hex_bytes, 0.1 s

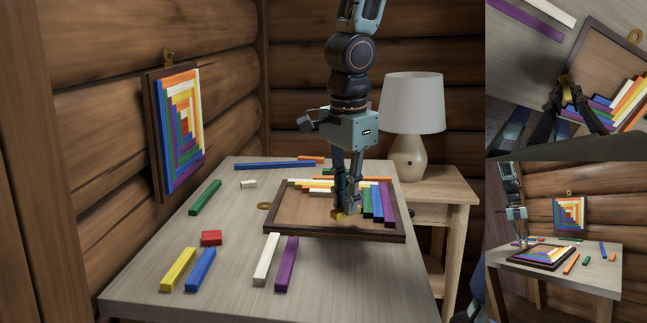R 183 329 753, 2 100 8, -46 -6 89, 19. Base. Camera 403, -1 30 95, 100 5 0

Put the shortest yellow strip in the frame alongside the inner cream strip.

7C48A381A7D07DE8DFE74800800800
